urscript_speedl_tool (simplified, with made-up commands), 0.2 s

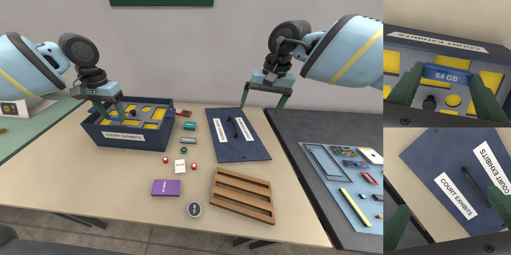R 243 262 385, 0 100 0, -94 0 35, 104. L -284 286 370, 0 100 0, -99 0 16, 61. Base. Head 6 43. Camera 1304, 0 68 73, 100 0 0

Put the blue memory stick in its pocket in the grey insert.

right: speedl(in_tool([0.000, 0.000, 0.000, 0.00, 0.00, 0.00]), a=5)
right: rq_move(15)
left: speedl(in_tool([-0.018, 0.039, 0.090, 0.02, 0.03, -0.17]), a=5)
left: rq_move(134)
set_base([0.000, 0.000, 0.00])
set_head([0.00, 0.00])
